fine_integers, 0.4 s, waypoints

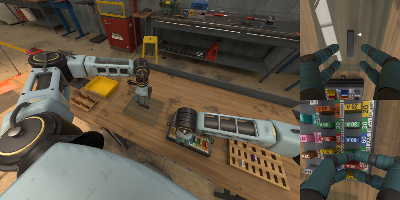R 362 -38 71, 24 -19 -95, -97 -8 -23, 0, tips 2 1 132, 19 13 106, -19 12 106, -19 -12 105. L 422 241 114, 1 0 -100, 100 6 1, 38, tips 19 27 131, 19 -27 131, -19 -27 131, -19 27 131. Base. Camera 117 37 588, 54 29 -79, 47 -88 0
36174,-3834,7069,-22410,21071,-4775,0,163,59,13161,1857,1285,10566,-1857,1249,10556,-1857,-1245,10546,42242,24147,11382,21473,22850,31,3806,1859,2723,13110,1857,-2703,13130,-1857,-2703,13130,-1857,2710,13127,0,0,0

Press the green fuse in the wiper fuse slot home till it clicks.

36248,-2627,7607,-22485,21108,-4632,0,155,185,13162,1857,1324,10615,-1857,1236,10562,-1857,-1254,10537,42506,24178,11219,21490,22870,26,3785,1859,2696,13032,1857,-2731,13148,-1857,-2730,13147,-1857,2838,13156,-22,-25,-4
